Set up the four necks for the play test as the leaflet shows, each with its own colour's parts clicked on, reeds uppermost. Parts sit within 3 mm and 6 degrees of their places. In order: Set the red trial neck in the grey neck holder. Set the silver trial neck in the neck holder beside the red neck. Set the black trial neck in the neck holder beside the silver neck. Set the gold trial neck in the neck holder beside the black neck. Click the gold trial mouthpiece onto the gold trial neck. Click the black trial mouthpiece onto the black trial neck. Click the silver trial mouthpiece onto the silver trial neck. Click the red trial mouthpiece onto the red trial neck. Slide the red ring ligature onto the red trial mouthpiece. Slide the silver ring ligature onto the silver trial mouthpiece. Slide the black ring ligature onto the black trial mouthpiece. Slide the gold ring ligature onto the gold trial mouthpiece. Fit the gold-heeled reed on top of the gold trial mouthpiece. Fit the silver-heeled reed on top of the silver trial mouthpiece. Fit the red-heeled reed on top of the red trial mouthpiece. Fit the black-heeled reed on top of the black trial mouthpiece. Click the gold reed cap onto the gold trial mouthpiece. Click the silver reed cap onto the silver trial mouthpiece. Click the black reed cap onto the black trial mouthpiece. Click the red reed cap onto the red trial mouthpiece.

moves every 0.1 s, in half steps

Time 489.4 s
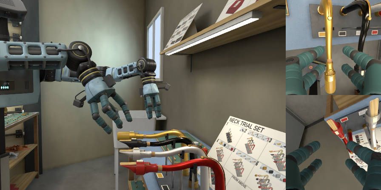C504 R483527394554582480534500594044t519470631i519530631m481531631r481470631e383486373 L512535479516596477508476403030t519523631i519477631m481477631r481523631e443494538

hold
hold
B502504503
B506511507
B510519512
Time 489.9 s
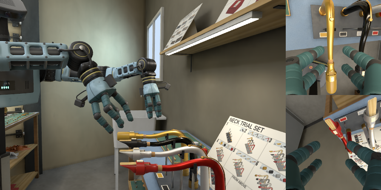C504 R485527396555582481533499594044t519470631i519530631m481531631r481470631e386486375 L513535481516596478509476403030t519523631i519477631m481477631r481523631e444494541

B514527517
B518535522
B522542527
B525548531
